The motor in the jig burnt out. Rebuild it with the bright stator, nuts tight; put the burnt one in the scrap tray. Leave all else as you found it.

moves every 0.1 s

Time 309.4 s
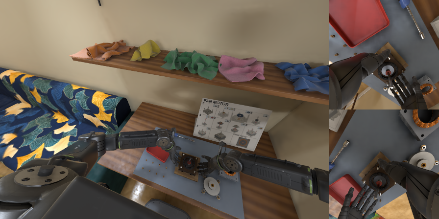C545 R541659306411534529533594489024t558574573i527608593m505613601r483609594l462591581e614577252 L527659311589535470533406490024t558426573i527395596m505385598r483391593l462411584e425607302

Rm500503497 Li500497497l500498498
Rm500503497 Li500497497l500498498
Rm500503497 L499499499i500498497l500498498
Rm500503497 Li501498497
Rm500503497 Li501498497
Rm500503497 Li501497497
R500499499m500503497 Li500497497
Rm500503497 Li500497497
Rm500503497 Li500497497
Rm500503497 Li500497497
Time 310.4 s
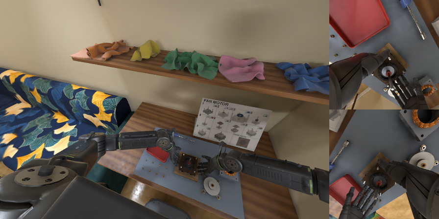C545 R541659306411534529533594489024t558574573i527608593m505613601r483609594l462591581e614577252 L527659311589535470533406489024t558426573i526395596m505385598r483391593l463411584e425607301

Rm500503497 Li500497497
Rm500503497 Li500497497l499498498
Rm500503497 Li501497497l499498498
R497500500m500503497 L502500498i501498497l499498498
R493500502m500503497 L506500497i501498497
R489500503m500503497e494500510 L510500496
R488499503m500502497 L511499495i500497497
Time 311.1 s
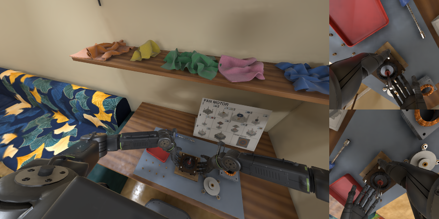C545 R540659307411535529533594489026t558574573i527608593m505615599r483609594l462591581e613577254 L528660311589535470534406489026t558426573i527393594m505384597r483391593l463412584e426608302

R487499503m500502497 L512499495500500499500i500499498
R486500503m500501497 L513499495i500499497
R487500503m500499498 L513500495i500500497r500502501
R488500503r500497502 L512500495m500505504
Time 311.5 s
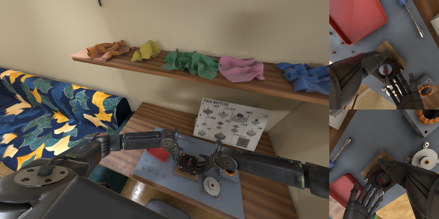C545 R538659308412537529535593488031t558574573i527612589m505621593r482613590l462591581e612577257 L531660310588537471536407489031t558426573i527388588m504378593r482387590l463412584e429608302

R490500502i499495503m500494502r500495504 L510500495m501508506r501506504
Ri499493505m500493504r500493505 Li501504503m501510508r501507506
R492499501i499492506m500492506r501491506 L508499496i501506504m501512509r501509507
R492498500i499491507m501491507r501490507 L508498496i501507506m501514510r501510508l499498498
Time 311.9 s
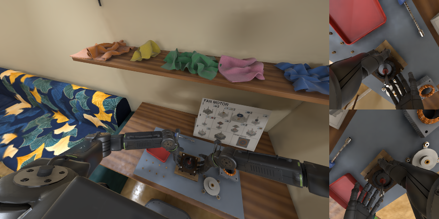C545 R537660308412538529536592488031t558574573i527613589m504621592r482614589l462591581e611577257 L531659310587539471537408488031t558426573i527388587m504377592r482386589l462411584e430608303

R492495500i499490507m501489509r501489508 L507496496i500508506m501515511r501512508l499498498
R492492500i499489508m501489509r501488508 L507493496i500508507m501517511r501513509
R492489501i499488508m501488510r501487509 L508490495i500509508m501518512r501514509l500498498
R491487500i499487509m500486511r501486509 L508487495i500510508m501519512r501514509l500498498
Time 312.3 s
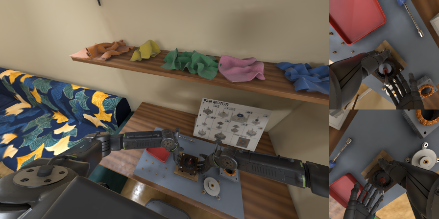C545 R537658308412538529536592488031t558574573i527612589m505621593r482613590l462591581e611576256 L531658310587539471537408489030t558426573i527388589m504379593r482387590l462412584e429608302

R491484500i499487509m500485511r501485510 L508483495i500511508m501520512r502515510l500498498
R490481500i499486509m501483511r502485510 L508481495i500512508m501521512r502515510
R490478501i499486509m501483511r502484510 L508478495m501521513r501516510
R489477501i499485509m500482512 L509476495i499512508m500522512r501516510
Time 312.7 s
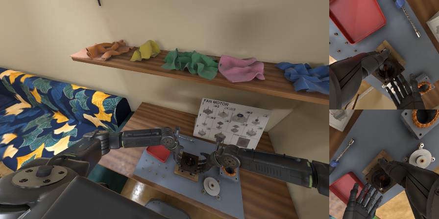C545 R538653308413539529537592488029t558574573i527610591m505619595r483611592l462591581e613574255 L530653310587539471537408488028t558426573i528390591m505381595r483389592l463412585e428607303

R489472501i498485509m500482512r501484509e503489500 L509472495m500522512r501516509
R489467501i498485509m500481512r501484509 L510466494i499512508m500522512r501516509
R488461501i498485509m500480511r501483509 L510461494m500522512r501516509
R488458501i498485509m500480511r501483509 L510458494i499512507m500523512r501516509
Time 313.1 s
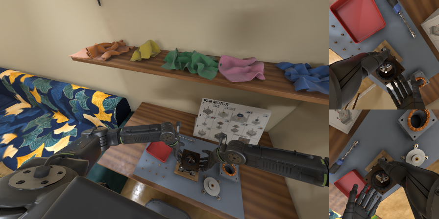C545 R538643307413540529538592487027t558574573i527609592m505618596r483610593l462591581e615568254 L530643310587540471538408488027t558426573i527391592m505383596r483390593l463412585e427604305

R487460501m500480511 L510460494e503491509
R487464501i498485508m500480511r501484509 L510464494l499498498
R487473501m500480511 L510472494m501523512l499498498
Rm500479511 Li498512506l499498498
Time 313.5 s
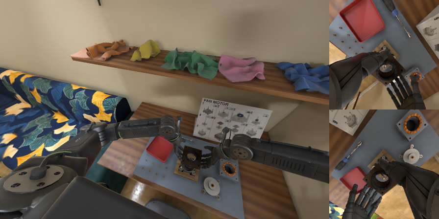C545 R538633307413540529538592487027t558574573i527608593m505617597r483609593l462591581e617562252 L530633310587540471538409488027t558426573i527392593m505383597r482391593l463412585e427600309

Lm501524512
Rm500479511 L511495494r501516509
Rm500479511
Ri497486508m500478511 Lm500525513r502516509
R485497503 L509497495i499511507
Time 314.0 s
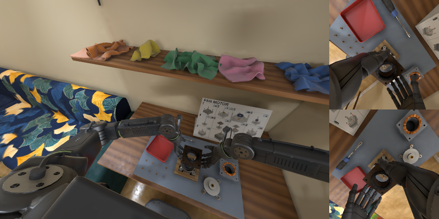C545 R538632307413540529538591487026t558574573i527608593m505617597r483609593l462591581e617562252 L530632310587540471539409488026t558426573i527392592m504383597r482391593l463412585e427599309

R478497508 L502497500m501526513
R469497514e487505522 L493497506r502517508
R458499522m500477511 L481498514
R449501528 L472501520m501527513
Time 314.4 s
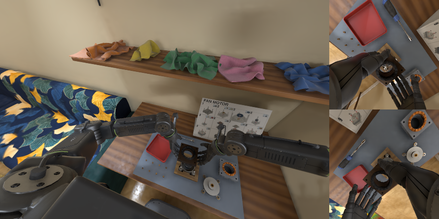C545 R532633312413540528538591487026t558574573i527608593m504617597r482609593l462591581e614562257 L524633314587541471539409488026t558426573i527392593m505383597r483392594l462412585e423598309

R443505531 L467505524l500498498
R441508533503501507500i498486507m501477511r502484509 L465509526i498512507m501527512l500498498
R441512532e458521540 L465512525498500493500l500498498
R442515532e455523537 L466515525m500528512r502515508
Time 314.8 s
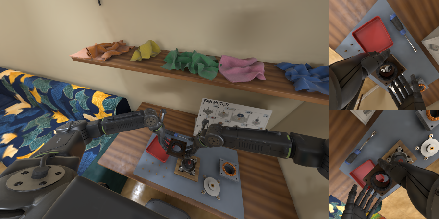C545 R518637321413541528538591487026t558574573i527607593m504616597r482608594l462591581e603566270 L510636324587540470539409488026t558426573i527393593m505384598r483392594l463412585e412593305

R443516532m501477512e452525534 L467517524i498511506
R443517532503502507500e452525529 L468518524
R444518531r502485508 L469520523498500493500i498510506
R447520528i498487507m501476512 L472521521r501513508
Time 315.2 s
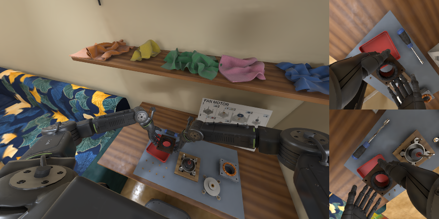C545 R504644331413540529538591487026t558574573i527607593m505616597r482609594l462591581e589571280 L495643334586540470538408488025t558426573i527393593m505384598r483393594l463412585e405590302

R456523522 L481525515
R467527516 L491529508498500493500
R477531509 L502534500i498509505r502513507
R483533504i498488507m500476511 L509536496
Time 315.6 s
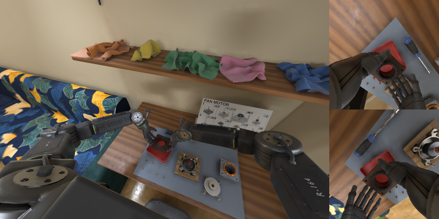C545 R497654336413540529538592487026t558574573i527607593m505616598r483609594l462591581e578579283 L489653338586540469538408487025t558426573i527393593m505385598r483393595l463412585e405592300

R486529501r502485507 L512531494
R487522500e485522496 L513525493r502512506
R487515500 L513517493i499508505
R488509500i498489506 L512511493r502511506l499498498
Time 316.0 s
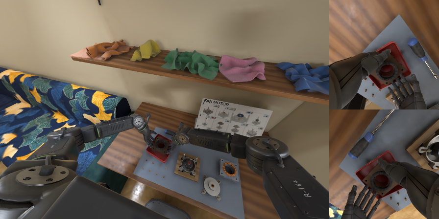C545 R497662336413540529538592487025t558574573i527607594m505615598r483608594l462591581e574585282 L488662339586540469538408487025t558426573i527393593m504385598r483393595l463412585e407596299

R491504499 L509505494m501526512l499498498
R495499498i498490506 L506501496r501510506l499498498
R499497497r502487507 L503499497
R501497496i498492505r501489506 L501498498i498507504r501509505
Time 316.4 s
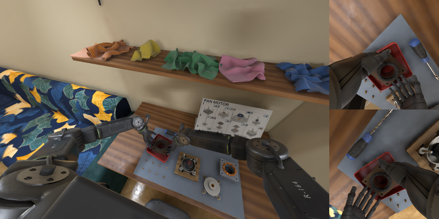C545 R498664336413539530537592488021t558574573i526603596m505612600r483604596l462591581e575587281 L487663339587539469537408488022t558426573i527395595m505388600r483396597l463412585e407597299

R501497496i498494503r501491505 L499498499i498505503r501507503
R501496496i499497502m501483508r501494504 L499498499i498503502m500521509r501504502
R500496497i499499500m501485507r501496503 L500498498i499500500m500519508r501502501
R500497497i500502499m500488506r500499501 Li500498499m500516507r500499500
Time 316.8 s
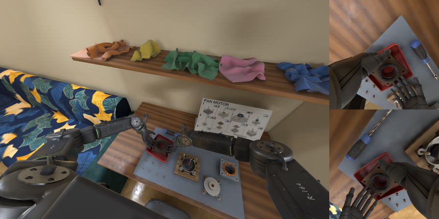C545 R499663335412537530535593488018t558574573i525600598m505608603r484600599l462591581e577587280 L485663339588536469535407489019t558426573i525398597m505392603r484399598l463412585e407597298

R499498498i501505497m500490504r500501500 L502498497i501495497m500514506r500497498
Ri501507496m500492504r500503498 Li502495496m500512505r499495497
Ri501506496m500494503r500504497 Li501496497m499510505r499494496
Rm499496502r499506496 Li501497498m499509504r499495497
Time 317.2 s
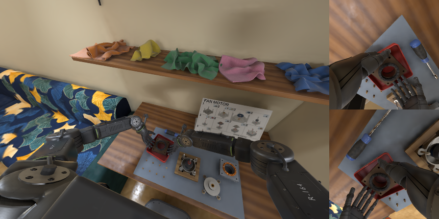C545 R499663335412536530534593489021t558574573i526606594m505608603r484603598l462591581e578587280 L485663339588536469534407489021t558426573i526395594m506392603r483394596l463412585e406597298

Rm499497502r499506496 Lm499507503l500498498
Rm499498501 Li501497498m499506503l499498498
R499495498m499499500 L503495498m499505502
R500490498m499499500 L502490499i501497498m498504502l499498498
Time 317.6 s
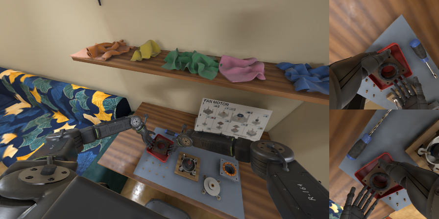C545 R499662335412535531533594489023t558574573i526608593m505610601r483608594l462591581e578587280 L486662339588535469533406489023t558426573i527392593m506390601r483392594l462412585e406597298

R501481498m499500500 L501481499m498504502l500498498e494490503
R502472497m499501499 L500472499i500500499m499503502l500498498
R503461497m500501499e514475504 L499460499i500502501m500502501l500498498
R504451497m500503498e517468504 L499450499m500498499l499498498
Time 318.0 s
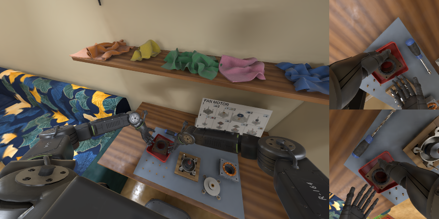C545 R499653335411535531533594489024t558574573i526608593m504611600r483609594l462591581e581583281 L485653340589535470533406489022t558426573i527392592m504392603r483391594l463413585e404593299

R509449496m501504498 L504449498m500494496
R516454493 L513454495m501493496
R530467488 L528467489
R545480482500500501500 L544480484
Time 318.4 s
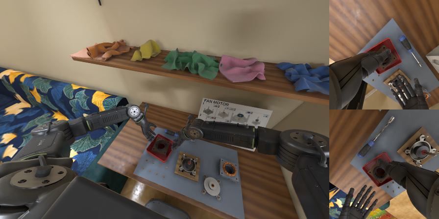C545 R506640333412535531533594489026t558574573i526608593m505615598r483609594l462591581e589573280 L491640338589535470533406489025t558426573i527392593m505385598r483391594l463413585e402587300

R557490478e545489469 L556491479500501500500
R563496476500501500500e546491463 L562496477
R565498475e544491460 L563498476500501500500
R565500474e541495456 L563498476500501499500
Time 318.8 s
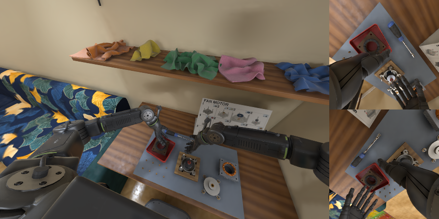C545 R525638326412535532533594489026t558574573i526608593m505615598r483609594l462591581e603569269 L509638331588535469533406489026t558426573i527392593m505385598r483392594l463413585e411593305

R565499475500500500500e538494454 L563499476
R565499475 L564498477
R565499475 L564499477500501500500
R565500475500501500500 L564499477
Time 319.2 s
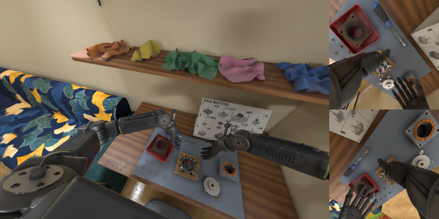C545 R544638319412535532533594488026t558574573i526608593m505615598r483609594l462591581e616568254 L528638325588534468532406489026t558426573i527392593m505385598r483392594l463413585e426599309

R564500475 L563499476
R564500474 L562499476e557508506
R563499475 L562499476501500500500e558505503
R563498475 L562499477501501500500e560502500
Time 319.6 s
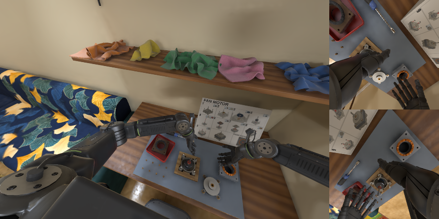C545 R565638312412535533533594488026t558574573i526608593m505615598r483609594l462591581e622567237 L548638318588534467532406489026t558426573i527392593m505385598r483391594l463413585e444602312

R563499475500501500500 L562499477e561501496
R563499475 L562498477e562499493
R562501477 L560501477e561498489
R559503478 L557503479500500500500e558496486
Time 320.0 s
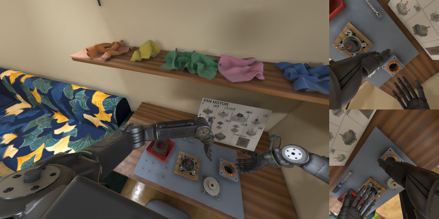C545 R588638303413535534532594488026t558574573i526608593m505615598r483609594l462591581e625565225 L571638310587535466532406488026t558426573i527392593m505385598r483392594l463413585e464602310

R549511481 L547512482
R536521486500501500500 L534522487
R521528491 L519528492e524499490
R510530495 L508530496e513497496
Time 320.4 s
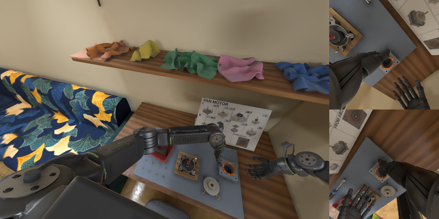C545 R600645299413534535532594488026t558574573i526608593m505615598r483609594l462591581e624567222 L583645306587535465532406488026t558426573i527392593m505385598r483391594l463413585e477602305

R503523498 L501523499e506496500
L498514500e503497500
R499505499
hold
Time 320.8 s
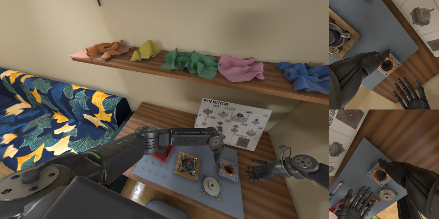C545 R601650299413534535532594488026t558574573i526608593m505615598r483609594l462591581e624569223 L583650306587534466532406488026t558426573i527392593m505385598r483391594l463413585e479601305

hold
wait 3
R498498500 L498498500
hold
hold
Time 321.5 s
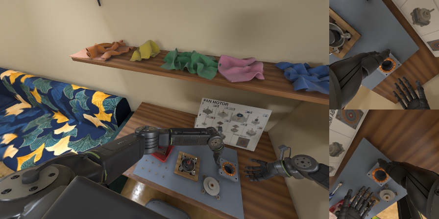C545 R601650299413534535532594488026t558574573i526608593m505615598r483609594l462591581e624569223 L583650306587535466533406488026t558426573i527392593m505385598r483391594l463413585e479601305

R498499500
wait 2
R498501499 L499501499
R497508500 L500509499e505499499
R496518500 L501518499e508498497
